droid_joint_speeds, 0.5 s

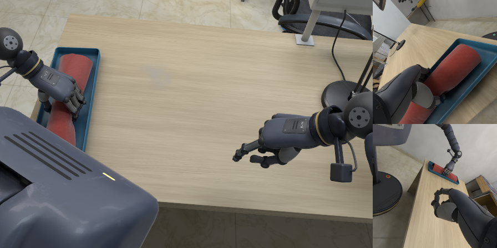R joints 87 50 -71 105 118 -79 -44, 454 -135 193, 0 0 -100, -17 99 0, 0, tips 33 78 94, 29 110 121, 5 40 64, -10 38 58, -22 37 55. L joints 54 89 -69 104 122 -59 -73, 404 389 24, 0 -1 -100, -29 96 -1, 37, tips 22 -21 124, 21 -78 125, 4 -67 131, -13 -69 122, -27 -87 110. Torso joints 574. Camera 30 -152 821, 53 26 -81, 52 -85 7

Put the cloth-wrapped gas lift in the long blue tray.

[0.00, -0.01, 0.00, 0.00, 0.00, 0.00, 0.00, 1.00, 0.000, 0.000, 0.000, 0.000, 0.000, 0.000, 0.000, 0.000, 0.000, 0.000, 0.000, 0.000, 0.000, 0.000, 0.000, -0.01, 0.03, -0.01, 0.04, -0.02, 0.08, 0.09, 0.25, -0.007, 0.092, 0.014, 0.000, -0.033, 0.001, 0.000, -0.085, 0.001, 0.000, -0.046, 0.002, 0.000, -0.003, -0.002, 0.000]
